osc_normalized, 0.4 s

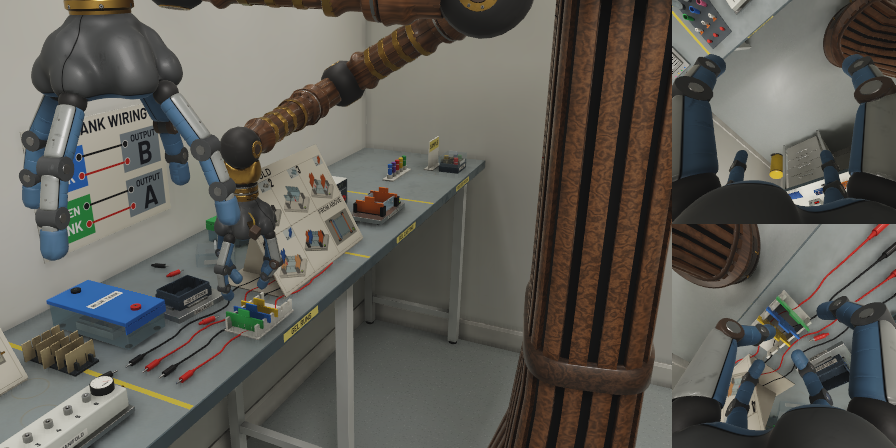R 554 20 115, 0 0 -100, 98 -21 0, 40, tips 0 -30 179, 72 0 179, 0 30 179, -59 0 179. L 403 634 498, 0 0 -100, 0 -100 0, 195, tips 0 110 179, 110 0 179, 0 -110 179, -110 0 179. Base. Camera 29 1175 702, 26 -90 -35, -96 -27 -2

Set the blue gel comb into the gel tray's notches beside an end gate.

[-0.001, -0.001, -0.120, 0.000, 0.000, 0.000, 0.58, 0.000, 0.000, 0.000, 0.000, 0.000, 0.000, 0.000, 0.000, 0.000, 0.000, 0.000, 0.000, 0.000, 0.000, 0.000, 0.000, 0.000, 0.000, -1.00, 0.000, 0.000, 0.000, 0.000, 0.000, 0.000, 0.000, 0.000, 0.000, 0.000, 0.000, 0.000, 0.000, 0.000, 0.000]
